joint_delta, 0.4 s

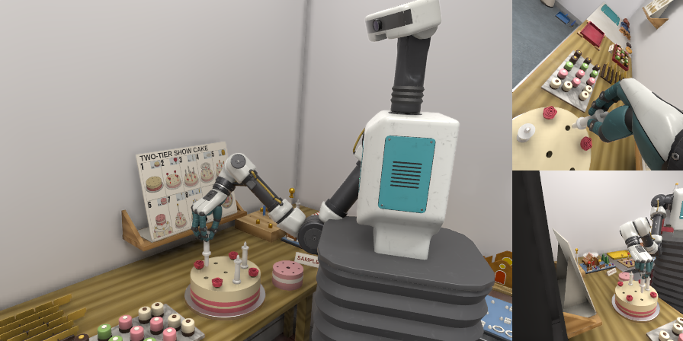R joints 25 -6 108 29 -106 -43, 495 -108 217, 3 7 -100, 51 85 8, 6, tips 17 34 124, 24 53 125, 6 57 126, -10 43 56, -22 42 51. Torso joints 444. Base. Camera 91 876 691, 25 -94 -25, -96 -26 4

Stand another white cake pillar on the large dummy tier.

R486504473514525456494t496514495i499498499m499487493r500499500l501499501 B500500500
